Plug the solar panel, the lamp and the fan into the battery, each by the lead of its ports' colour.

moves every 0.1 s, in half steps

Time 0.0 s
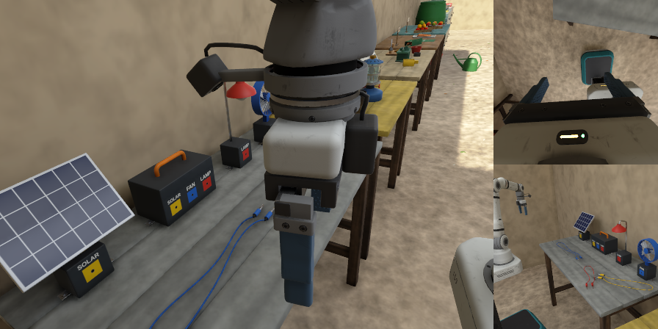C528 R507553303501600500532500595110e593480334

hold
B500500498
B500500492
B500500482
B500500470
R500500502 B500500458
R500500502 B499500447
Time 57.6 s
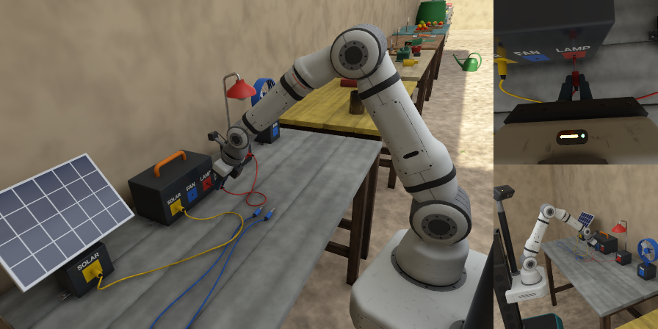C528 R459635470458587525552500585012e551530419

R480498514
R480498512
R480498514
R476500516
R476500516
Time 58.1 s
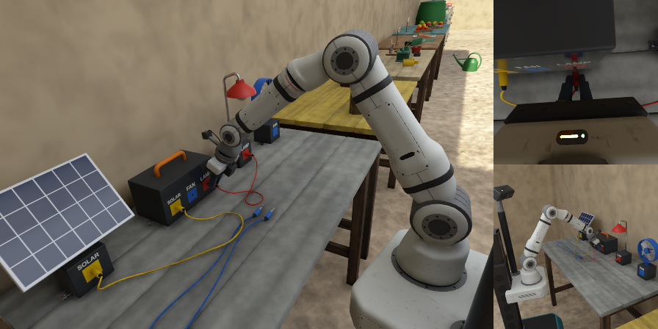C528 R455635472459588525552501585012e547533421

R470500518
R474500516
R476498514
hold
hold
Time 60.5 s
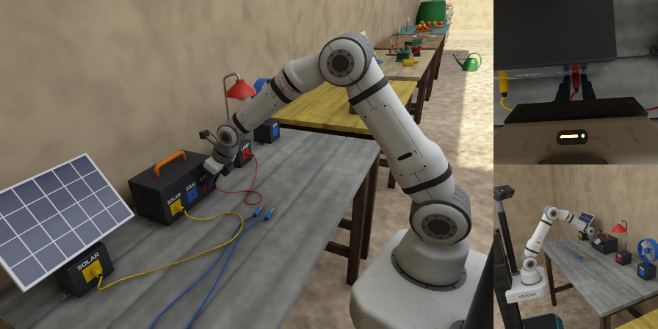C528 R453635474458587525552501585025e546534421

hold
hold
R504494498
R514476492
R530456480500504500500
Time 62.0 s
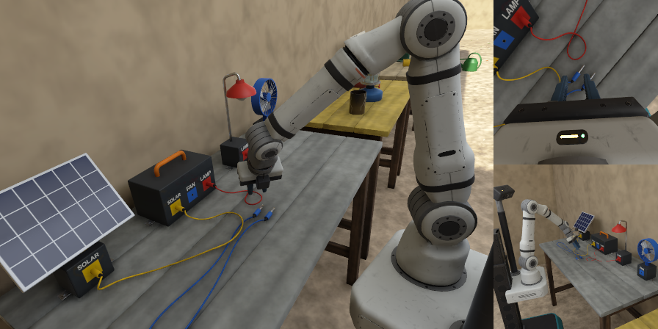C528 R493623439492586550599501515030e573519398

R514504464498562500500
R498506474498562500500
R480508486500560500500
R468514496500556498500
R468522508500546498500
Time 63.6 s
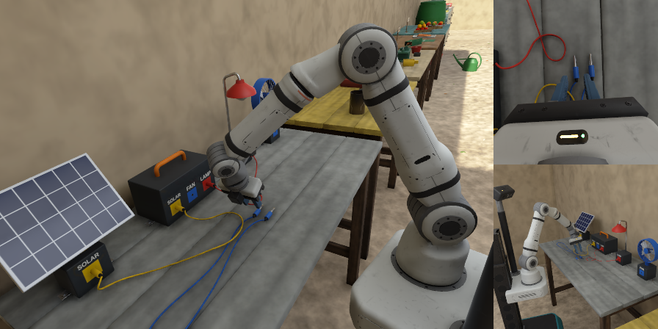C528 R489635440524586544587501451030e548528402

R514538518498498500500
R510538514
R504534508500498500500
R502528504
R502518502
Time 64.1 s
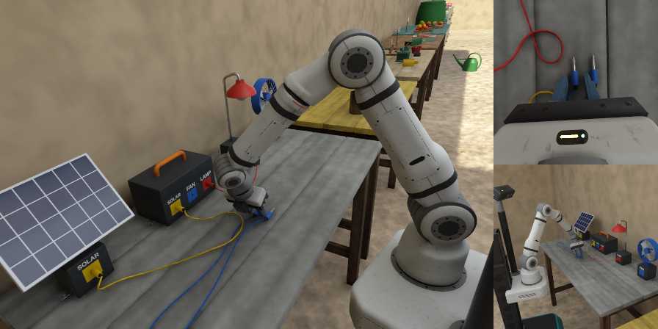C528 R491644442524587544587500452030e545530404

R502508502
hold
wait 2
R500498500500500500470
hold
R500500500
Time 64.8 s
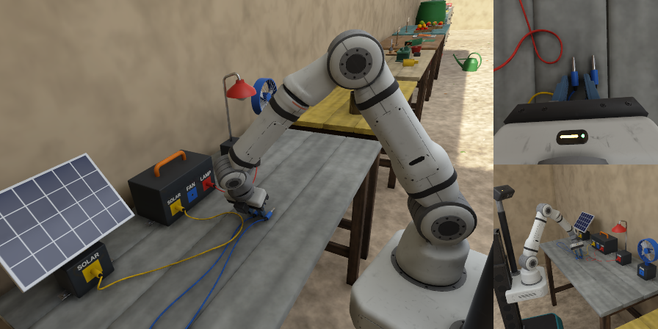C528 R491644443524587544587500451025e544531404

hold
hold
hold
R500486500
R498460500500498500500
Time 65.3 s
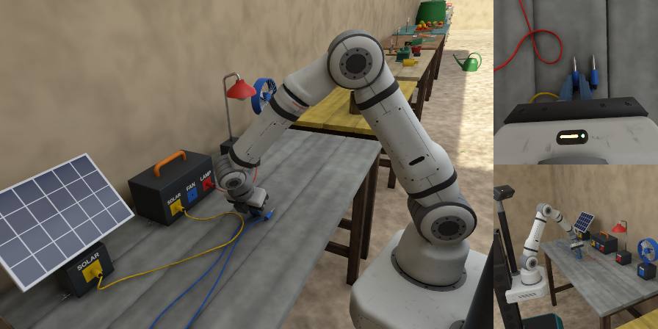C528 R491644443524587544587500452012e545530404

R492440502500486500500
R480434502500464500500
R470446504500448500500
R464466504500440500500
R462484504500436500500
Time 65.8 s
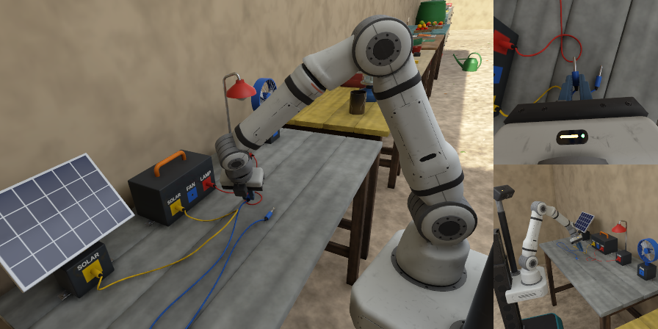C528 R485630444508587549599500485012e555525401

R460494504500434500500
R462496502500436500500
R462500500500436502500
R464502500500436502500
R464504500500436500500
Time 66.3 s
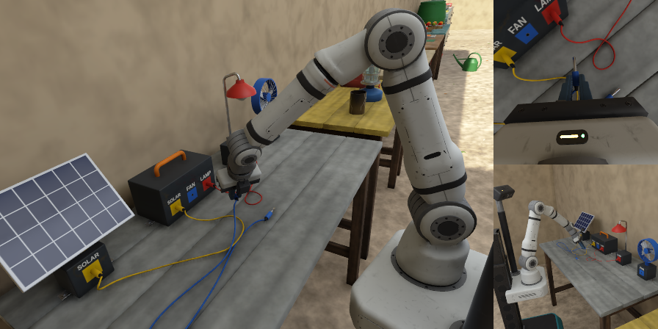C528 R475629444478587545590500544012e561523402

R462510500500436500500
R460516500500438500500
R454518508502446500500
R444520520502460502500
R446520526500476500500
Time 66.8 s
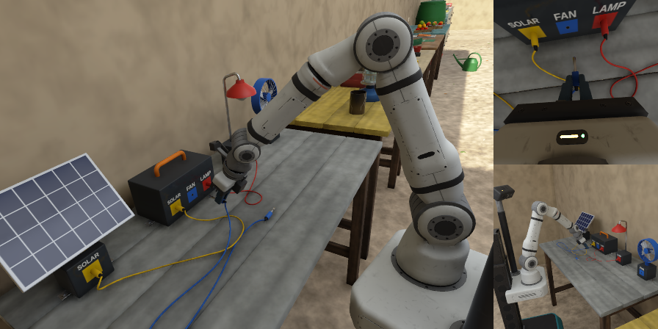C528 R462633446459587528556500583012e556525407

R458514524500490500500
R476506514
R490502506
hold
hold
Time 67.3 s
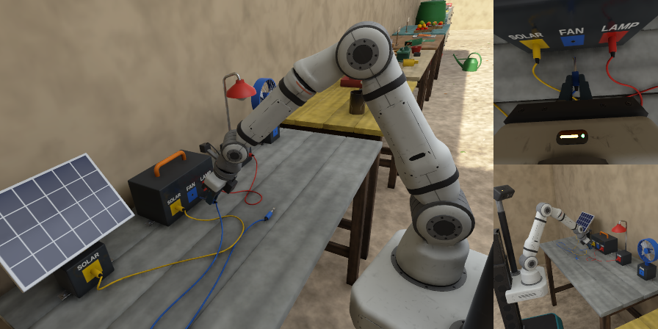C528 R456635450457587526552500585012e551528410

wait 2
R496498502
R490498506
R484498510
R482498512
R480498514
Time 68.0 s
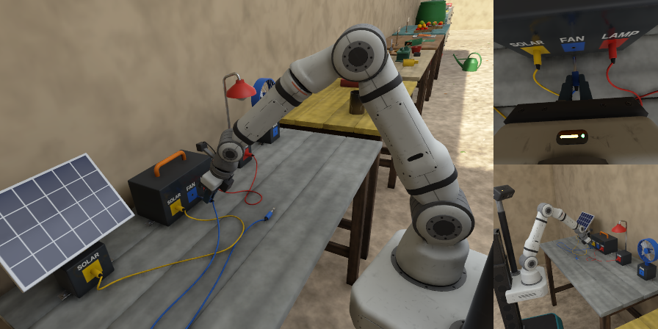C528 R453635452457587526552500585012e549529411

R480500514
R478500514
R480498512500500498500
R480498512
R480498514
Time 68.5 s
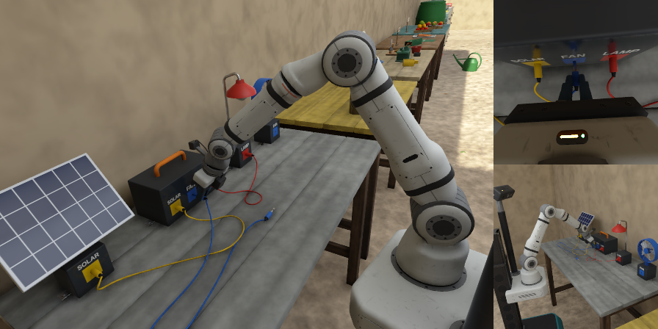C528 R447635455458587526552500585012e544532413

R478500514
R474500516
R474500516
R468498520
R470500518
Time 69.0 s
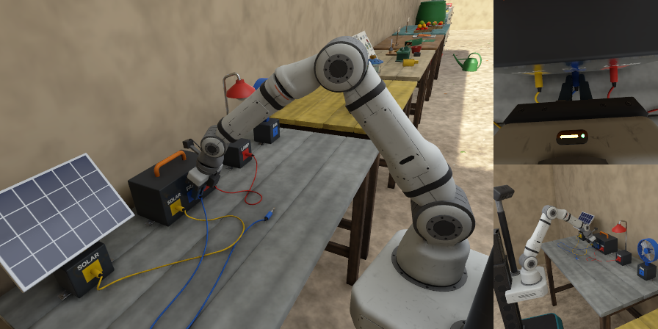C528 R443635458460588525552500585012e541535415

R478498514
R476498516
R478498514
R488498508
R498498502
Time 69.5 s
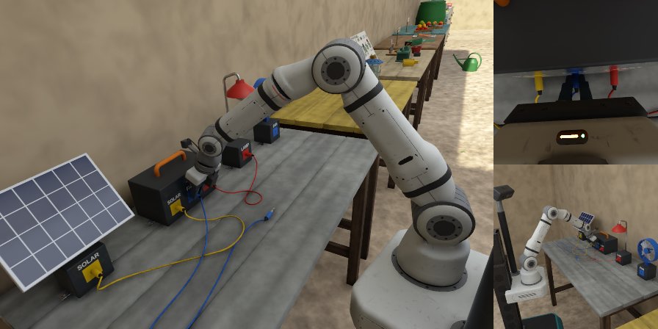C528 R443635458460588525552500585012e540535415

R502498500
R506498498
R506498498500500502500
hold
hold
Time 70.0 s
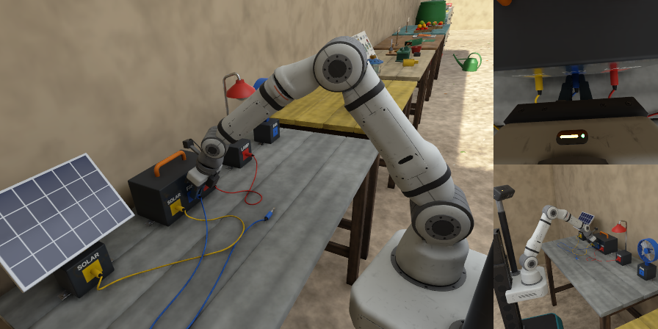C528 R443635458457587526552500585012e541535415

R502498500500500500500
hold
hold
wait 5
R500498500500500500518
hold
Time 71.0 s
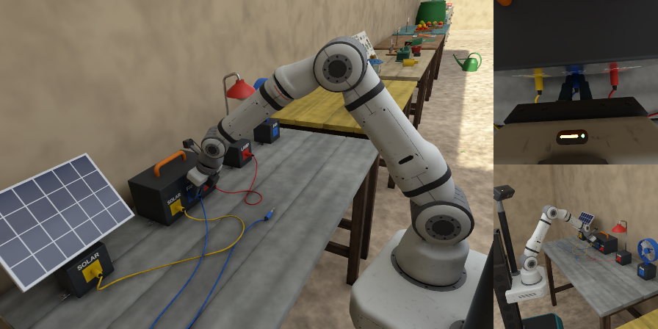C528 R443635458457587526552501585014e541535415

hold
hold
hold
R510488494
R522468486500502498500
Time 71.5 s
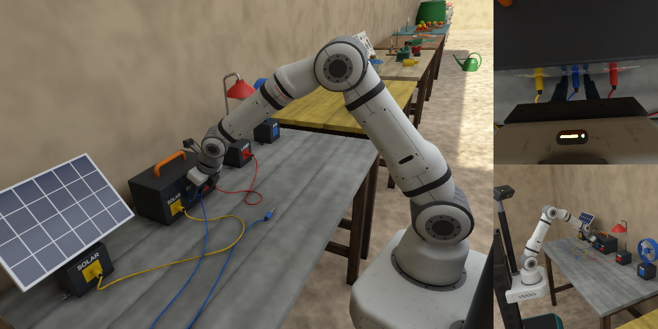C528 R443634458457587526552500585030e542534415

R546452474500508498500
R572450460500518500500
R592462448500530500500
R602480442500538500500
R606494440500544500500
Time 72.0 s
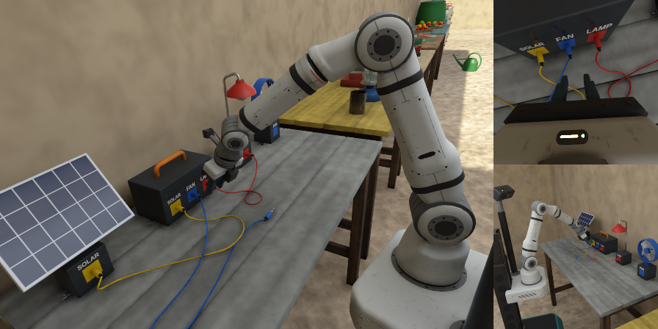C528 R463624446464587534569500573030e560523404

R610498440498552500500
R606500444498558498500
R596502450500560498500
R582502456500562498500
R568502464500564498500
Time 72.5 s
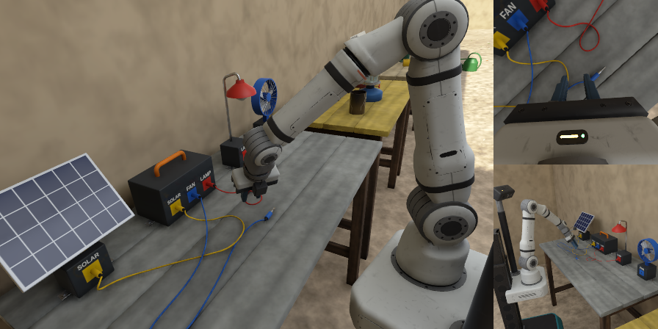C528 R490623432485587548596501528030e573519396

R552504474500564498500
R536504482500562500500
R518506494500562500500
R498510504500560498500
R488518514500552498500
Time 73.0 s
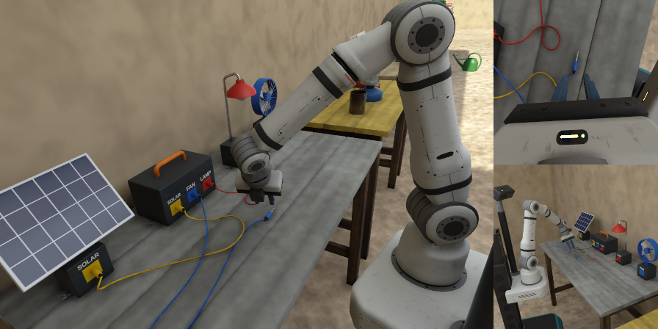C528 R497625428514586548596500471030e565521396

R490526520500542500500
R498528522500528500500
R504530518500512500500
R506522510500504500500
R502508504
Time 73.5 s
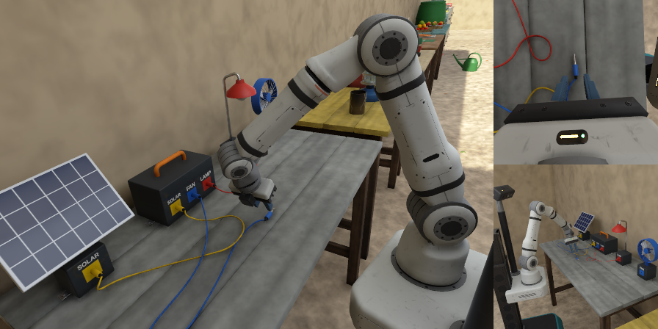C528 R497632433525586544586500450030e555525399

hold
hold
hold
R504508506
R508518514
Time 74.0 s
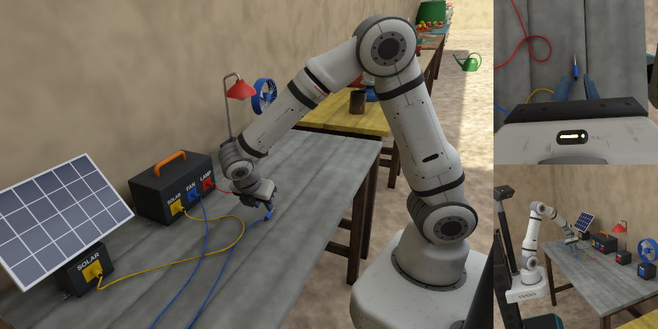C528 R497633434525586544587500450030e555525399

R512532520
R512540520498498500500
R508540516
R506534510
R504526504
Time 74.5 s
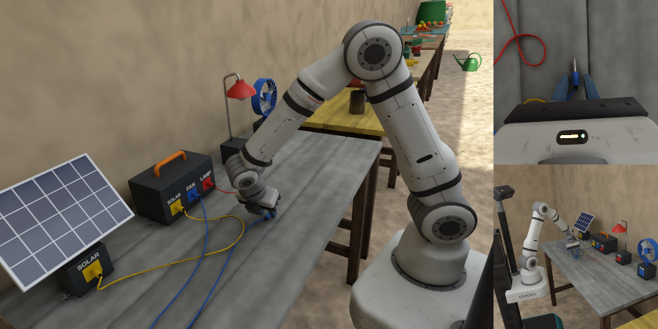C528 R500643438525587543587499451030e551527402

R502518502
R500508500
R500502500
hold
hold
R500500500500500500470
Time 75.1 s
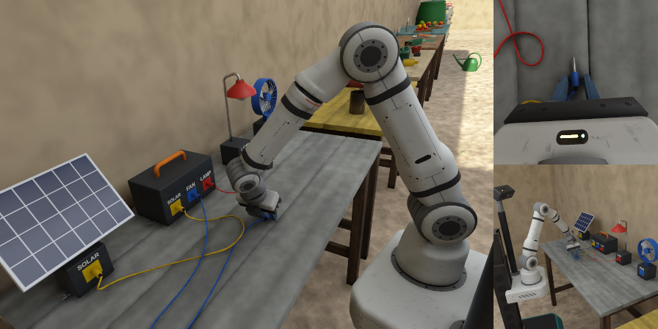C528 R500645438525587543587500451030e549528402

hold
hold
hold
hold
hold
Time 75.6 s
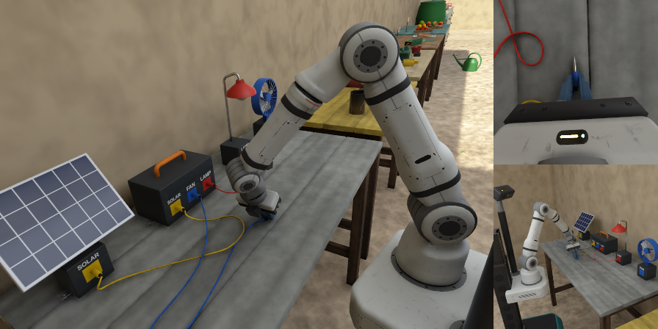C528 R500645438525587543587500451012e549528402

R500486500
R500460502
R506438520496494502500
R516426552490482506500
R526430582486472508500
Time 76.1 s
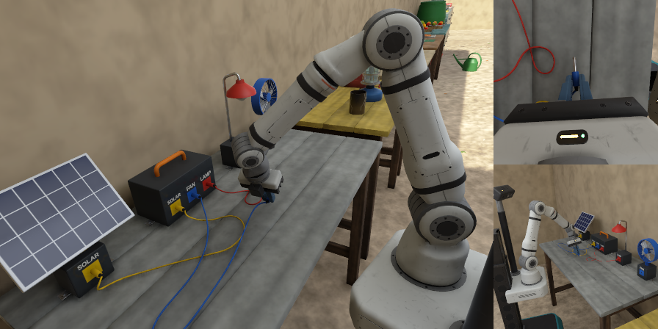C528 R502631446518590540591500459012e560523402

R532446600482466506500
R534460608482462504500
R534468612484460504500
R539472614486458502500
R539478618490458500500
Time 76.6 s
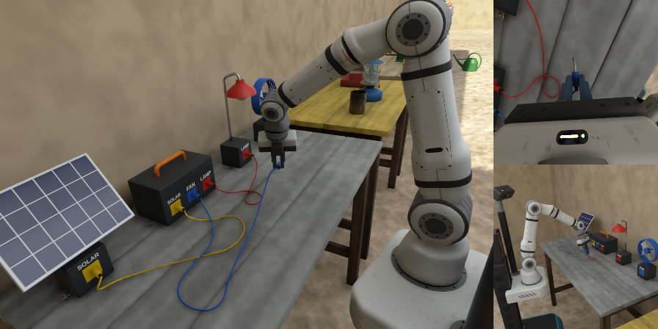C528 R512621476502596529600500494012e575519409

R539484618494458500500
R541490618496458498500
R541496620498458498500
R541500620500458498500
R541504620504456500500
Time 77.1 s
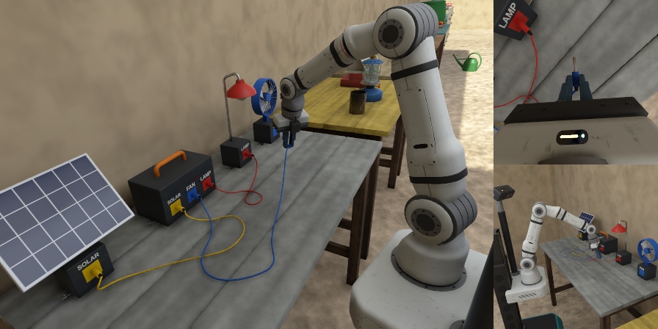C528 R523620508491597524594500533012e575522422

R539508620506456502500
R539514620508458502500
R539520620510458504500
R537524618512458508500
R537530616514460510500
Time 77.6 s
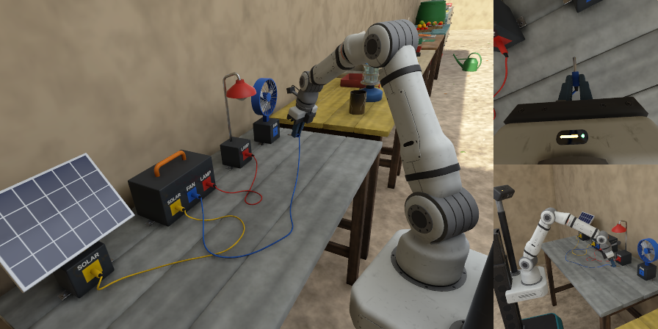C528 R533624541476594525574501567012e576531443

R533536614516462514500
R525538614516462516500
R506536602512468514500
R482532580508478510500
R466524556506488506500
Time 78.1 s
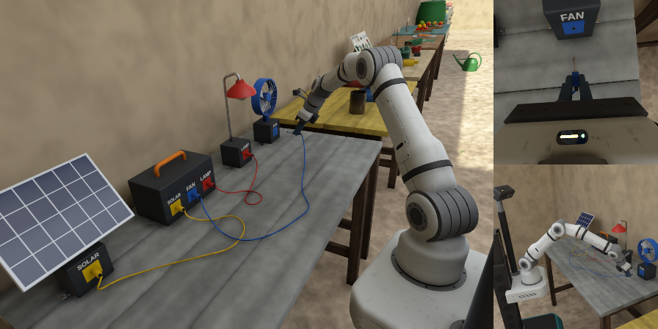C528 R535634567458587526553500585012e580548466

R464516534
R474508516
R486502504500500500500
hold
hold
hold
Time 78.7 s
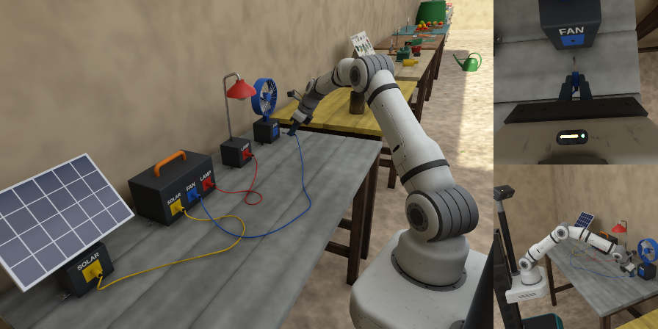C528 R531635570458587526552500585012e577554470

hold
R496498502
R490498506
R484498510
R480498512
R478496512500500498500
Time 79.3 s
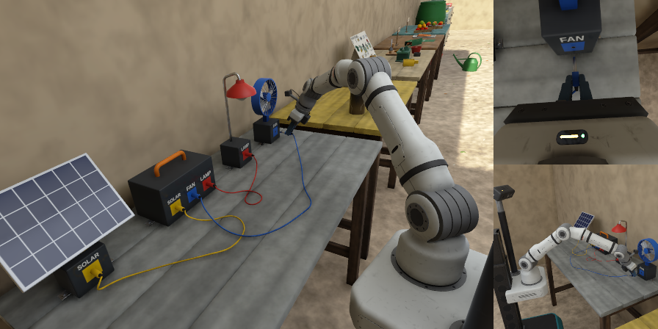C528 R528635572458587526552500585012e576556471

R478498512
R478500512
R480500512
R480500512
R478498512
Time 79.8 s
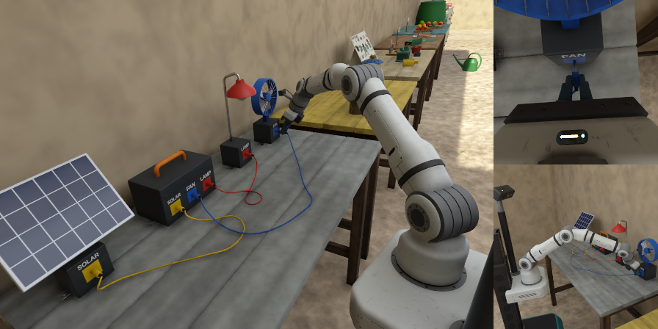C528 R522635576459587526552500585013e572561474

R478498512
R474498514
R472498516
R468498516
R470498516
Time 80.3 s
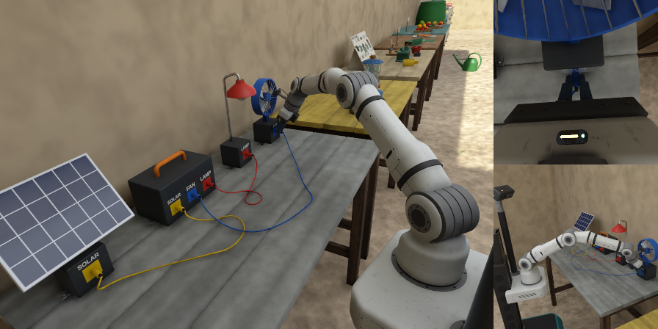C528 R518635579460588525552500585013e569567477

R476498512502500504500
hold
hold
R488498506
R496498500
